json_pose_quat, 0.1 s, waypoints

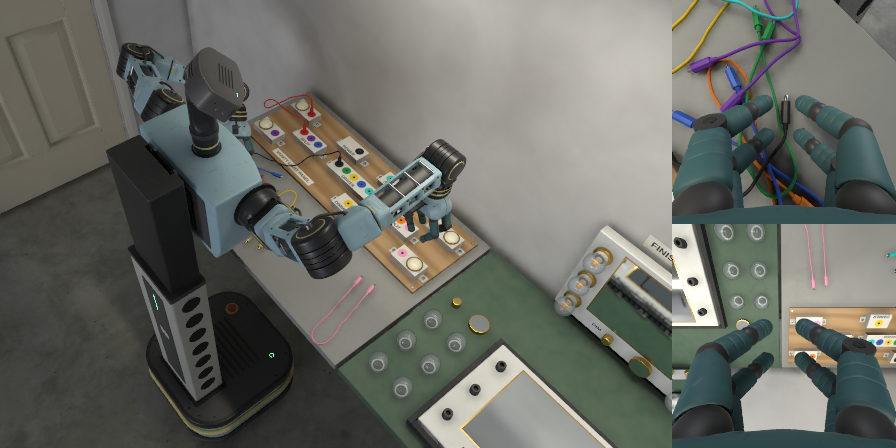R 322 -458 389, 0 0 -100, 0 100 0, 20, tips 19 -18 131, 19 18 131, -19 18 131, -19 -18 131. L 278 231 46, -40 -49 -78, -78 63 0, 19, tips 19 18 131, 19 -18 131, -19 -17 131, -19 18 131. Base. Camera -455 -930 1500, 44 43 -79, 75 -65 7
{"right": {"position": [0.322, -0.458, 0.389], "rotation": [0.001, 0.000, -1.000, 0.000], "gripper": 0.020, "thumb": [0.019, -0.018, 0.131], "index": [0.019, 0.018, 0.131], "middle": [-0.019, 0.018, 0.131], "ring": [-0.019, -0.018, 0.131]}, "left": {"position": [0.278, 0.231, 0.046], "rotation": [0.302, 0.405, -0.851, 0.144], "gripper": 0.019, "thumb": [0.019, 0.018, 0.131], "index": [0.019, -0.018, 0.131], "middle": [-0.019, -0.017, 0.131], "ring": [-0.019, 0.018, 0.131]}, "base": [0.000, 0.000, 0.000]}

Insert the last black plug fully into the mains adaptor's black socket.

{"right": {"rotation": [0.000, 0.000, -1.000, 0.000], "index": [0.019, 0.019, 0.131], "middle": [-0.019, 0.019, 0.131], "ring": [-0.019, -0.019, 0.131]}, "left": {"position": [0.276, 0.229, 0.037], "rotation": [0.276, 0.409, -0.860, 0.133], "gripper": 0.020, "middle": [-0.019, -0.018, 0.131]}, "base": [0.000, 0.000, -0.001]}
